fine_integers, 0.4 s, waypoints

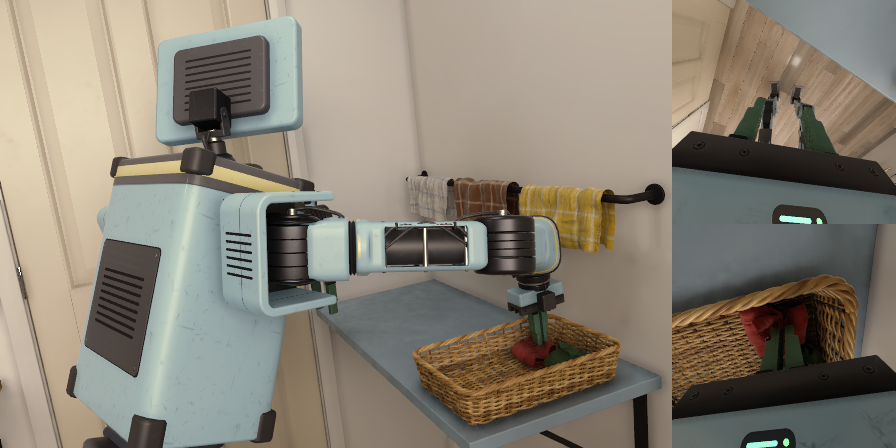R 602 -354 852, 5 -2 -100, 92 -39 6, 5. L 346 49 942, 1 0 -100, -12 -99 0, 49. Base. Camera -435 -911 1352, 65 74 -17, 73 -67 -13
60150,-35355,85232,25831,17044,499,458,34626,4901,94180,31341,-1955,126,4902,0,0,0

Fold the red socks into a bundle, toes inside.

61427,-35893,85519,25595,16889,722,2558,34654,4913,94187,31341,-1954,123,4902,10,-2,0
